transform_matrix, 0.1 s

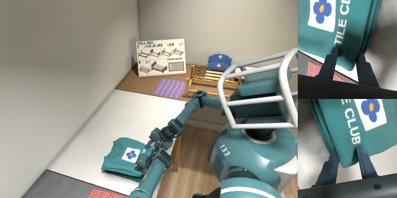R 446 -132 868, 58 9 -81, 82 -5 58, 34. L 449 6 868, 54 -20 -82, -83 3 -55, 33. Base. Camera 197 580 1732, 27 -76 -59, -95 -31 -3
right matrix: -0.015 0.816 0.577 0.446 0.995 -0.046 0.091 -0.132 0.101 0.576 -0.811 0.868; gripper: 0.034
left matrix: -0.135 -0.833 0.536 0.449 -0.980 0.032 -0.198 0.006 0.148 -0.552 -0.820 0.868; gripper: 0.033
base: 0.000 0.000 0.000

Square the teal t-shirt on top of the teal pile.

right matrix: -0.013 0.830 0.557 0.441 0.994 -0.048 0.094 -0.132 0.105 0.555 -0.825 0.875; gripper: 0.036
left matrix: -0.132 -0.847 0.516 0.443 -0.979 0.031 -0.200 0.005 0.153 -0.531 -0.833 0.876; gripper: 0.035
